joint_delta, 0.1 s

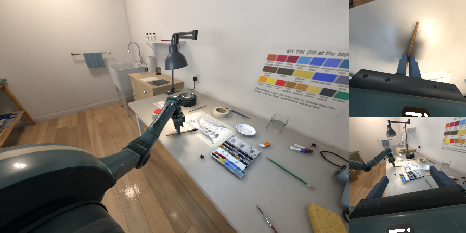R joints 3 25 47 129 106 -87 139, 362 -299 265, 61 79 -7, 79 -60 13, 110. L joints 46 18 -6 68 25 -109 134, 576 318 19, 9 -10 -99, 73 69 -1, 9. Torso joints 288. Base. Head 32 33. Camera 104 48 486, 71 45 -55, 54 -84 0

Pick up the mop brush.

R500500499500500500500500 L453505564549550538480491 B500500500
